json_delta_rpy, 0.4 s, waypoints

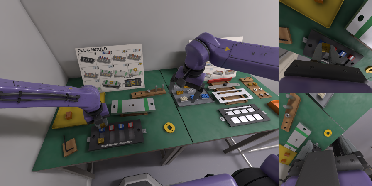R 420 -254 221, 0 0 -100, -65 -76 0, 94. L 413 126 81, 1 1 -100, 28 -96 0, 25. Base. Camera 128 -13 596, 66 -11 -74, -17 -99 0

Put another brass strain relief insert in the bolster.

{"right": {"position": {"x": -0.1, "y": -0.2, "z": 0.0}, "rotation": {"roll": 0.0, "pitch": -0.1, "yaw": 0.0}}, "left": {"position": {"x": -68.6, "y": -37.5, "z": -17.4}, "rotation": {"roll": -0.3, "pitch": 0.5, "yaw": -16.7}, "grip": 0.00}}
